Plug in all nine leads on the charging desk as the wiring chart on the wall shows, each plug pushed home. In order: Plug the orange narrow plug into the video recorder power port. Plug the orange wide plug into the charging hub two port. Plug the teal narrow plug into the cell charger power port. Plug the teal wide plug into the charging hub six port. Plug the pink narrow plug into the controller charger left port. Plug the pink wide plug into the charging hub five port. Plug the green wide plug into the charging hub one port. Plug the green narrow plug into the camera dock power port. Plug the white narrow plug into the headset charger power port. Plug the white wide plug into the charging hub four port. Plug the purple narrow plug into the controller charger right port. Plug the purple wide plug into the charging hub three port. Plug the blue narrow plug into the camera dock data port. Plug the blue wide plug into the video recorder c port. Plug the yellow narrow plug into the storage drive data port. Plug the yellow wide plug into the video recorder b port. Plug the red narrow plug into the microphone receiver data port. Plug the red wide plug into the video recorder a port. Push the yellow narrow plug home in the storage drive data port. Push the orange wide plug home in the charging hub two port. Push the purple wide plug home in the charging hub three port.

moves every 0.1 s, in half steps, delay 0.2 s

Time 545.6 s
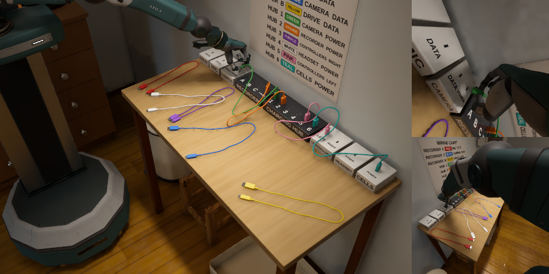C543 R525708563536586465577494564001t517535607i520557607m507545562e411618550

R500510500497498495500t501506497
R500508502
R497510503t502507497
R495508503500500500500t502509496i501492495
R493508505502500500500t503510495i501491494
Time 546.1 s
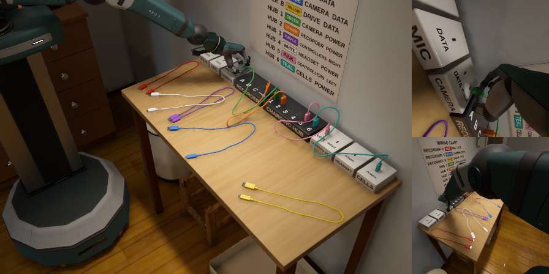C543 R526710563543583464574490566002t516534607i520557607m507545562e410620550

R493506503507506506500t503512495i501489494
R491506502513512513500t504513494i502488493
R491506502517516516500t504514493i503487493
R490506506517516514500
R493500505515516514500t503512494i502489494
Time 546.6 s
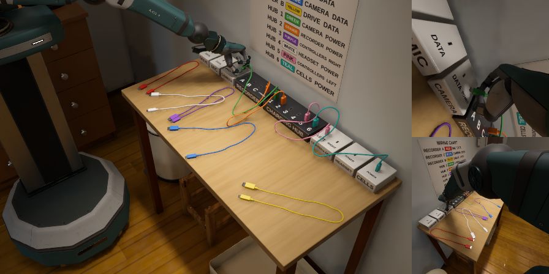C543 R525711564534588468580490560001t516535606i519557607m507545562e410620550

R495500505514514511500t503510495i502491495
R495500505508508508500t502507497i501494497
R494500507t502506497
R494502507i501494497
R494502507
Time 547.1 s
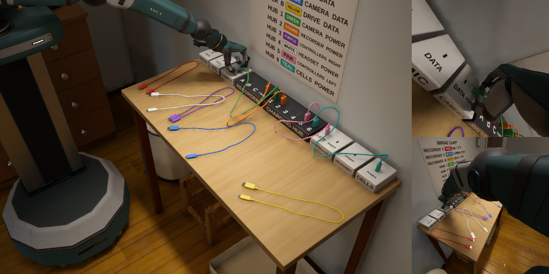C543 R522711566524594474586492551002t518534607i519557607m507545562e410620550

hold
hold
hold
hold
R500490500504504501500t500508497
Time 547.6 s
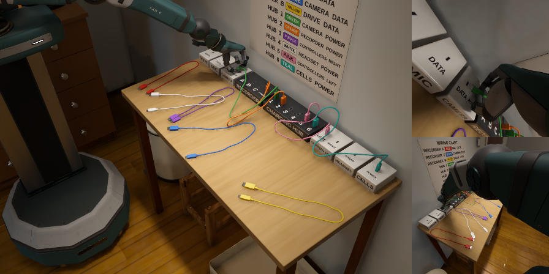C543 R522712567524594474586492551002t518534606i519557607m507545562e410620551

R498476500508508502500i501493497
R491464496513514505500
R478460491517520508500t501508496
R457472484521524509500
R435486479522528509500
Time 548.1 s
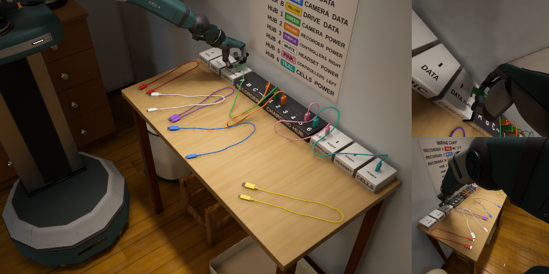C543 R519705566518596481590491542002t518535607i518557608m507545562e410610550

R423494476522530509500t501509496i502492495
R421498476522530509500t501511495i502490494
R423502478522530509500t501512494i502489493
R424506483522530509500t502514493i503488493
R431518498524528510500t502515492i503486492
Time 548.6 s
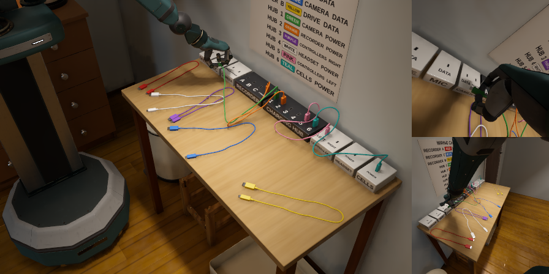C543 R500704561508600498599492514001t518535606i519557607m507545562e407590547

R439536515524526510500t502517491i503485491
R457558527521520509500t502515492i503486492
R473572529515514507500t502511495i502490495
R485568519t501507496i501493496
R496550507502502502500
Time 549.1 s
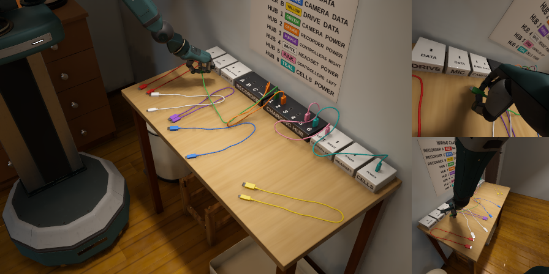C543 R486715565502599516600499492001t518535606i519557607m507545562e407591549

R500532500i501493496
R500520500
R498510500
Rt501509497i501492496
R498504500500500500500t502510496i502491495
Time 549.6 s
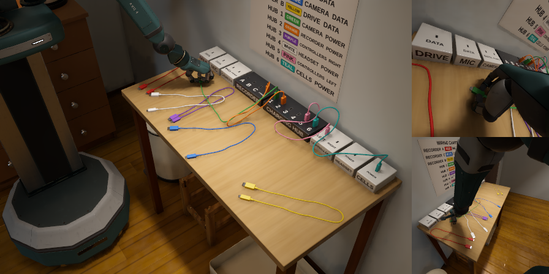C543 R485723566501599517600500491001t518535605i519557607m507545562e408598550

Rt501512495i502489494
Rt502513494
Rt501512495
R500506500502502500500t501510496i502490495
R500506500509512498500t501509497i502491496
R498506500517522496500t501508497i501492496
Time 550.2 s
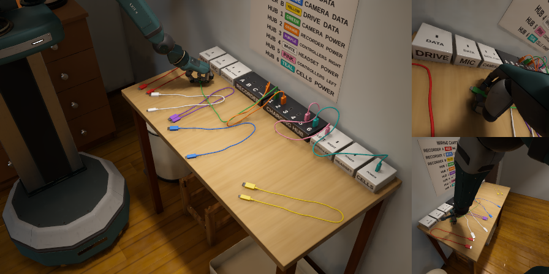C543 R485723566502598517600500491001t518535606i519557607m507545562e408598550

R498508500521528497500t501507497i501493496
R498508500524528495500t502506498i501493497
R498508500524526493500i501494497
R498508500525526491500
R496508499525526489500
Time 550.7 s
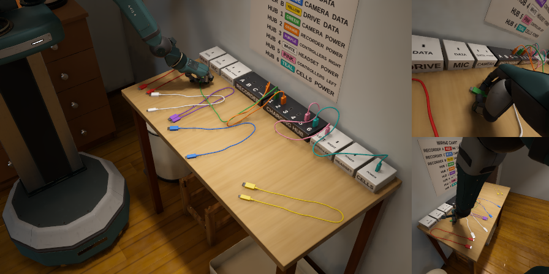C543 R486723567511594533595500470001t517535606i519557607m507545562e409598549

R496508499525524489500
R498508500525522487500t500505498
R498508500526522485500
R498508500526520483500
R498510500527520482500
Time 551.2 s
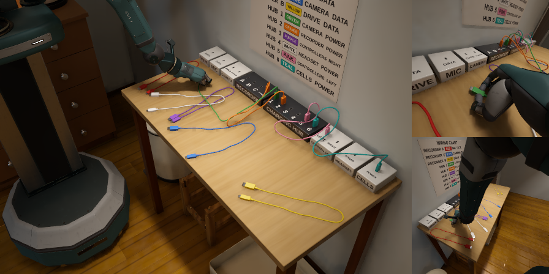C543 R486723567529582549587500450002t518535606i519557607m507545562e409602549

R498510502527518482500
R498508502526514483500t500505499
R498508500517508488500
hold
Rt501506498
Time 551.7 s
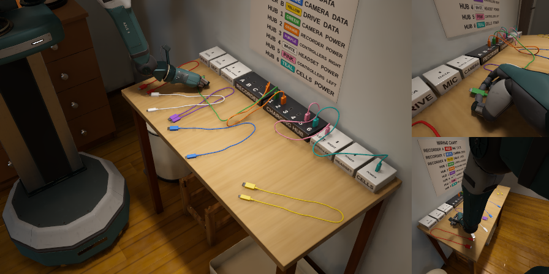C543 R487722568549563561578500437002t518534606i518557607m506545562e410608549

hold
Rt501508497i501493496m500500501
Rt501513494i502488493m500500502
Rt502517491i503485490
R498500502i503484490m500500501
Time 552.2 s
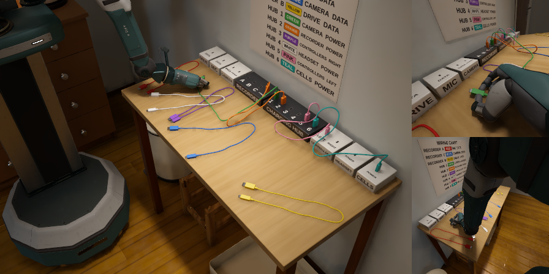C543 R487722568550562561578499437002t518534606i518557607m506545562e410609549

R498492502500500502500
R499478504489494504500
R499466504477486503500t502513494i502487492m500501499
R502462502470482503500t502508497i502491495
R502464500470482505500t501507497i500492495
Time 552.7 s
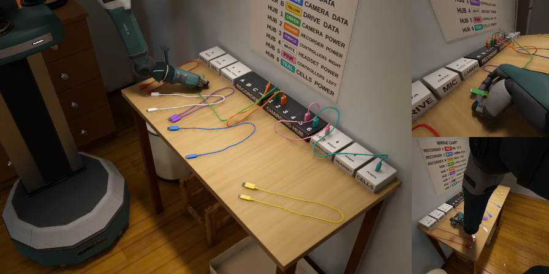C543 R486719567547566559580497440001t517535606i519557608m506545563e410603549

R507466497470480507500i499492495
R509468496470480507500
R516470493470480505500
R519472490470480505500
R521474488470480505500
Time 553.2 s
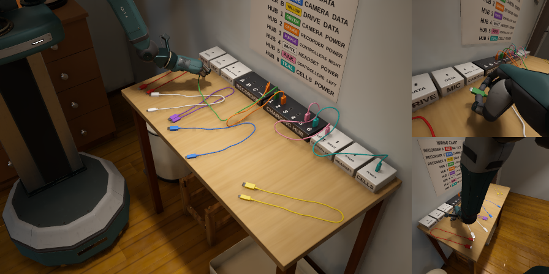C543 R487711566534583544589486457002t517535606i519557607m506546562e407592548

R522476486470478505500
R524478485470478507500
R526476485472478508500
R526478485472478508500
R526478483472478506500
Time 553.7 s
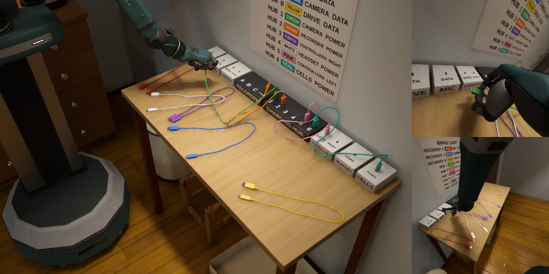C543 R493705562522594525596482480002t517535606i519557607m506546562e406587546

R526478483472476506500
R528480484474476506500
R528480484474476506500
R528480486474476506500
R529480488474474506500
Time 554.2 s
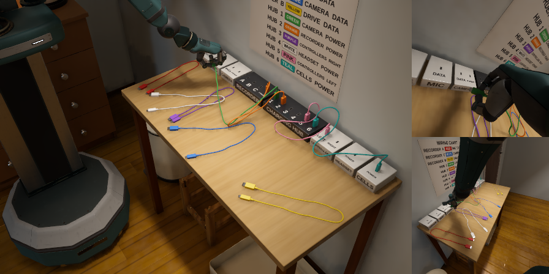C543 R500700557513599503599486505002t517535606i519557607m506546562e406587545

R530482493474474504500
R530486495477474503500
R533486499477472503500t502510495i501491495
R535488508477472501500t502509496i501492496
R537494517478472497500i501491495
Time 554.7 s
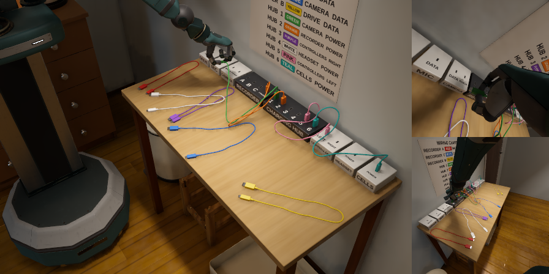C543 R508695554511598483595495531002t517535606i519557607m506546562e407591545

R541500526479470493500t502511495i502490494
R543510535480472489500t502513494i502488493
R539534536484476490500t502515492i503487492
R536554529490484491500t502516491i502485490
R524554520495492495500
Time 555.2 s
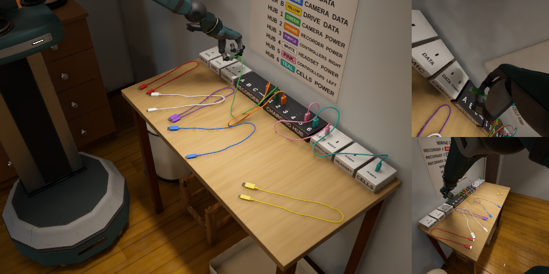C543 R519696560522592468583500556001t518535606i522557608m506546562e410605549

R512544511
R503524505t503515492i503487492
Rt502511495i502490495
Rt501507497i501493497
R500500500500500500500
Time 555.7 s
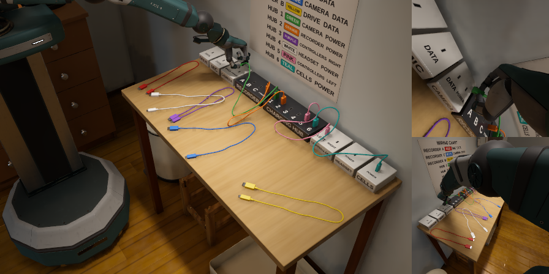C543 R524706563526591466580500560001t518535606i519557607m506546562e411619550

hold
Rt501508496
R500498500
R500488500506508499500
R498478500514516501500
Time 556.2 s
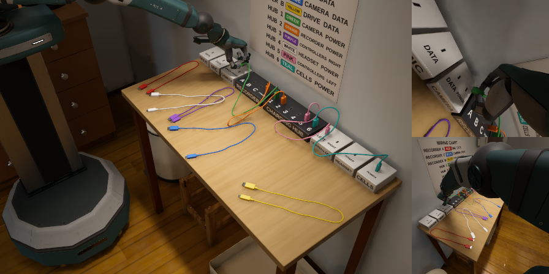C543 R524706564526591466580500560002t518535607i518557608m506546562e410619550

R489476495520522501500
R479482493522526501500
R469488491525526500500
R463494492525528500500
R461498491526528502500
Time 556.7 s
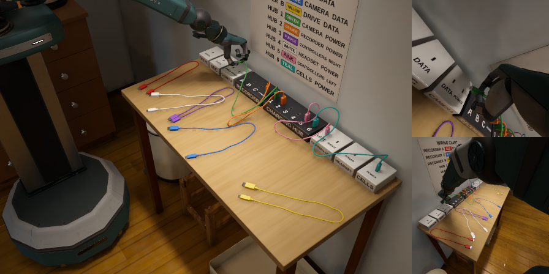C543 R521702563520595477589492545002t518535607i518557608m506546562e410607549

R461500489526528502500
R460500489525526500500
R458500488525526500500
R458500488527528500500
R460500489526528502500
